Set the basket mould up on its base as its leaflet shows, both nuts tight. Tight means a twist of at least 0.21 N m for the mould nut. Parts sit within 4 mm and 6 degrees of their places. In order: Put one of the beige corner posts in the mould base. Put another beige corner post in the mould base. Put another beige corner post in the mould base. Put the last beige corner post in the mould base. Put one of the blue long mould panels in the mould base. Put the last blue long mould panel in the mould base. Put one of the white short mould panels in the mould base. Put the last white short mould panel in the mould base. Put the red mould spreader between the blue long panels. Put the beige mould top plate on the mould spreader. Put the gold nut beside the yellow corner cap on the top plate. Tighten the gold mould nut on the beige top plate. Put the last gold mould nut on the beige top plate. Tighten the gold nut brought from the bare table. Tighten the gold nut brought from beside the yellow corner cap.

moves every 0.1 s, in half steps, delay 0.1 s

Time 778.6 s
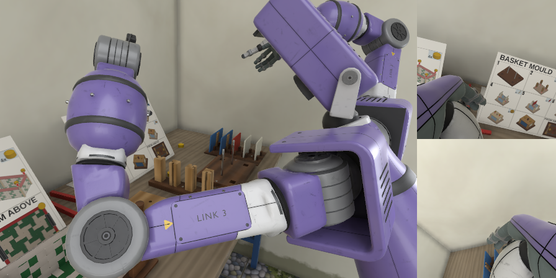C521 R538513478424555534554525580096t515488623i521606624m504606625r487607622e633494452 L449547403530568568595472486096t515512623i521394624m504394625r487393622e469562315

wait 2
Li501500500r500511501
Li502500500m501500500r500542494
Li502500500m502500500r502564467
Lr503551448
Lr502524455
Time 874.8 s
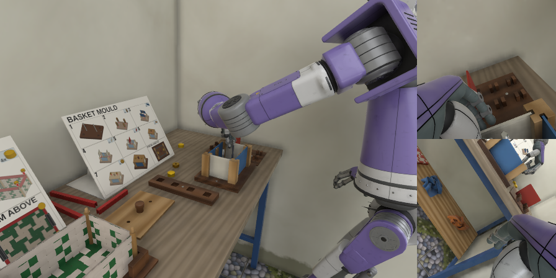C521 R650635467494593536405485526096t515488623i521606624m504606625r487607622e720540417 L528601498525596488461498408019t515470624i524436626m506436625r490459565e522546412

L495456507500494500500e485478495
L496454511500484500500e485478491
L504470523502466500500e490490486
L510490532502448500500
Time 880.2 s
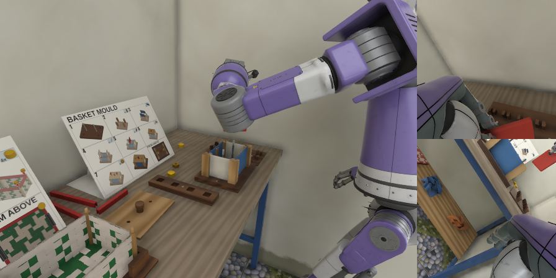C521 R650635467494593536405484526096t515488623i521606624m504606625r487607622e720540417 L528568499524597505518500402001t514464624i524449626m506446625r490458556e514538399

L472508423500572498500
L474520430500568498500
L477530439498564498500
L485536461498542500500
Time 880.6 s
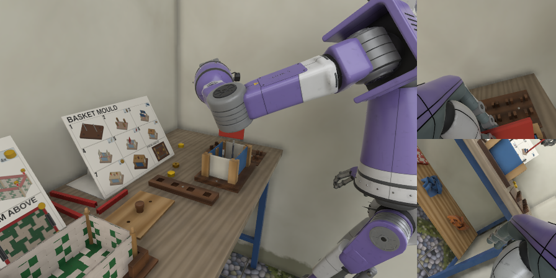C521 R650635467494593536405485526096t515488623i521606624m504606625r487607622e720540417 L523570483524597493468501405001t514464624i524449626m506446625r490458556e513536393

L493536482500520500500
L499526494
L500510498498502500500
hold
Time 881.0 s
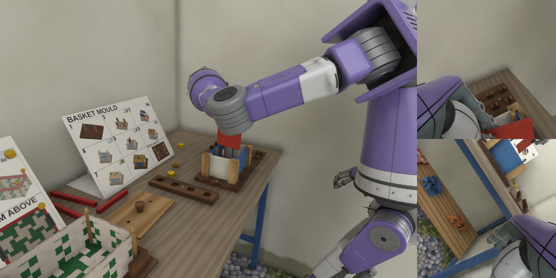C521 R650635467494593536405485526096t515488623i521606624m504606625r487607622e720540417 L521576479523597489455501411001t514464624i524449626m506446625r490458556e514538393

hold
L500502500500498500500
L500502502500492500500
L500502502500484500500
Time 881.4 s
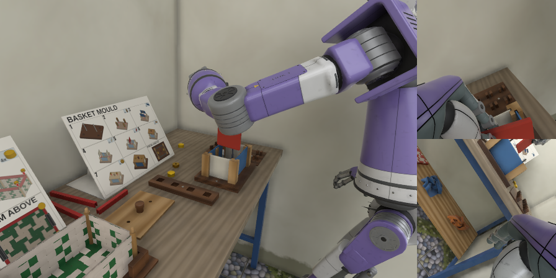C521 R650635467494593536405485526096t515488623i521606624m504606625r487607622e720540417 L521576479523597489456500410001t514464624i524449626m506446625r490458556e514538393

L502500502498478500500
L500502500498478502500t504487496i499501499m499505498r500499500
L502506500
L500510500500496500500
